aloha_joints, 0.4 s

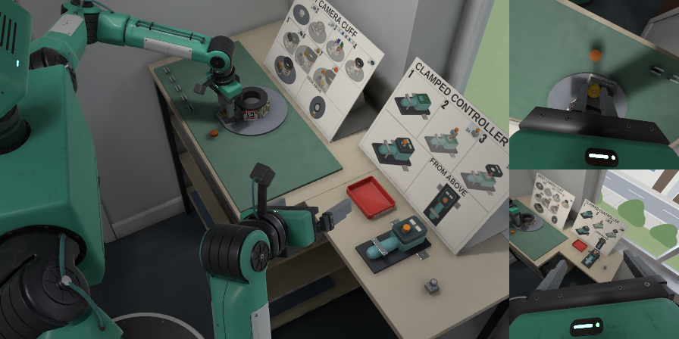R joints 42 40 -12 142 -119 89 -4, 498 -174 1315, 70 54 -48, 72 -56 42, 110. L joints 21 72 -39 102 70 -78 -133, 475 503 924, 0 0 -100, -41 91 0, 23. Torso joints 778. Base. Camera 310 -667 2023, 13 64 -76, 97 -25 -4
[0.373, 1.261, -0.683, 1.781, 1.216, -1.355, -2.315, 0.21, 0.725, 0.697, -0.204, 2.474, -2.077, 1.548, -0.075, 1.00, 0.778, 0.000, 0.000, 0.000]

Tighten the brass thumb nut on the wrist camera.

[0.383, 1.265, -0.698, 1.782, 1.221, -1.349, -2.515, 0.32, 0.726, 0.697, -0.205, 2.474, -2.078, 1.548, -0.075, 1.00, 0.778, 0.000, 0.000, 0.000]
